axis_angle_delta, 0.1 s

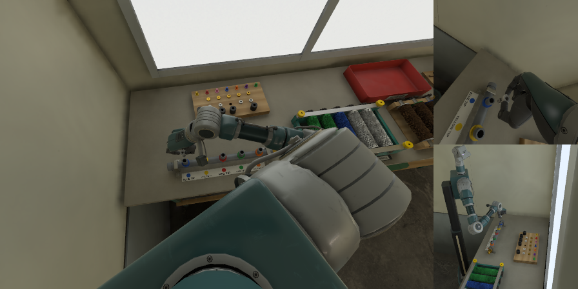R 365 -63 151, 2 -1 -100, 54 84 0, 7, tips 18 31 106, 18 62 108, 6 44 68, -10 41 60, -21 41 55. Base. Head -34 66. Camera 101 -37 754, 33 -23 -91, -57 -82 0

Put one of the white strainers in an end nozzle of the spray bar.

position: -0.2 0.5 -2.3; rotation: 0.56 0.58 0.59 0.7; gripper: 0.4; thumb: 0.0 0.1 -0.1; index: 0.1 -0.3 -0.1; middle: 0.0 0.0 0.0; ring: 0.0 0.0 0.0; little: 0.0 0.0 0.0
base: 0.0 0.0 0.0
